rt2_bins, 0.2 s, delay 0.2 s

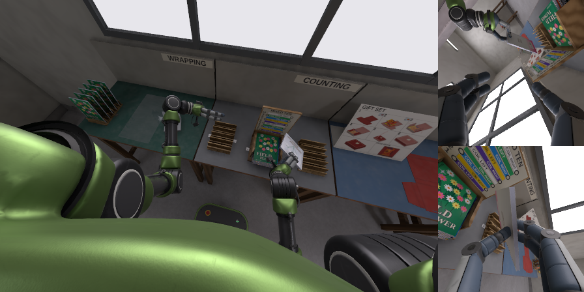R 446 -236 1059, 87 -42 -25, 8 -39 92, 0, tips 0 -7 143, 12 11 146, -12 10 146. L 550 128 1127, -4 -100 -2, 72 -2 -69, 70, tips 0 44 145, 12 -43 146, -12 -43 146. Base. Camera 94 17 1693, 45 12 -88, 25 -97 0

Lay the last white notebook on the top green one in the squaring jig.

0 123 140 118 115 131 151 255 128 128 128 128 128 128 128 128 128 128 128 128 128 128 128 114 128 128 128 128 128 128 128 128 128 128 128 128
